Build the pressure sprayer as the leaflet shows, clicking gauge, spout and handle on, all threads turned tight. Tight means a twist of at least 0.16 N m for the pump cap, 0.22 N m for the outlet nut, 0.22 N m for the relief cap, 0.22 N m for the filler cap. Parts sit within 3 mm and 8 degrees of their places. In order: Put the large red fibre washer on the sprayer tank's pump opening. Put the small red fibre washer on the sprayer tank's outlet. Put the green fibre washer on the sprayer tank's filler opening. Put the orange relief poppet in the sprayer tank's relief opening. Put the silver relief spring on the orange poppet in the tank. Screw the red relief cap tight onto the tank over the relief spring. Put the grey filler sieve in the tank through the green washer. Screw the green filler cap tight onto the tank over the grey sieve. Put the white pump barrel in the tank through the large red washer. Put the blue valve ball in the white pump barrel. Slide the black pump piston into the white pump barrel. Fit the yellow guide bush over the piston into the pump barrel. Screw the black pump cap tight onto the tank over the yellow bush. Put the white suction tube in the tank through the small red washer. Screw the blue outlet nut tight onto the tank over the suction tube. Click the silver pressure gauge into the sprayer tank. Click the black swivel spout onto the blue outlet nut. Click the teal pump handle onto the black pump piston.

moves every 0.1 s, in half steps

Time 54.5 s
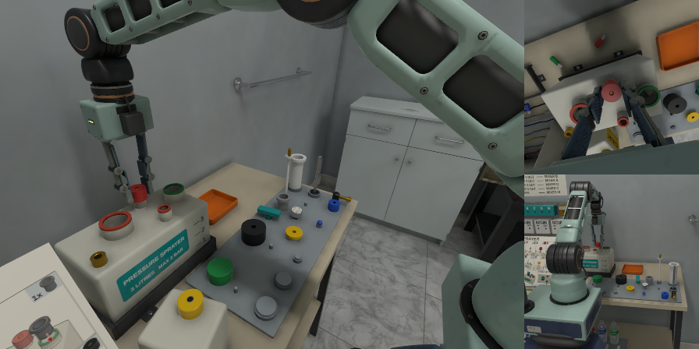C528 R433574361501600500565499576033e511487324

R498502499500614500500
R498502499500612500500
R498502499500614500500
R498502499500616500500
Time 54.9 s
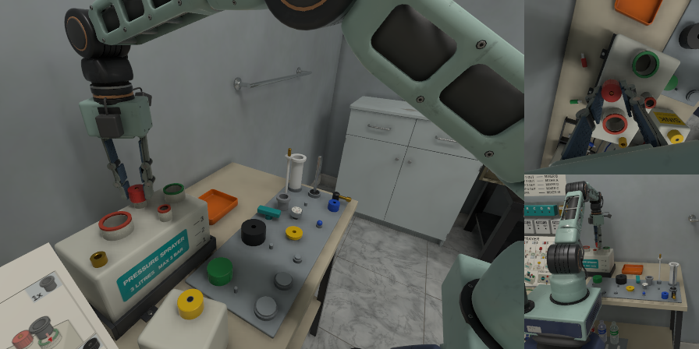C528 R433574361501600500600499499033e509488320

R498502499500612500500
R498502499500612500500
R498502499500614500500
R498502499500614500500
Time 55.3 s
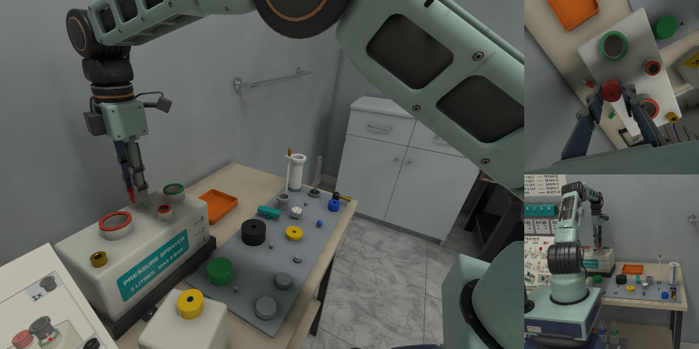C528 R433574361501600500563499422033e507489317

R498502499500612500500
R498502499500604500500
R498502499500566500500
hold
